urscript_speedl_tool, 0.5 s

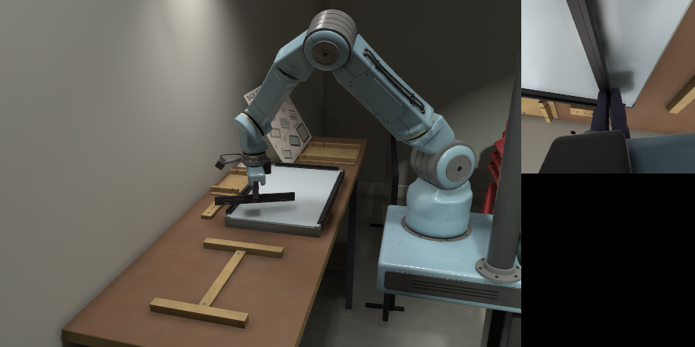R -30 504 1191, 0 100 4, 9 4 -99, 4. Base. Camera 583, -1 35 94, 100 3 0

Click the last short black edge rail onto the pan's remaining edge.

speedl(in_tool([0.047, 0.175, 0.015, -0.07, 0.01, 0.74]), a=5)
rq_move(255)
set_base([0.000, 0.000, 0.000])
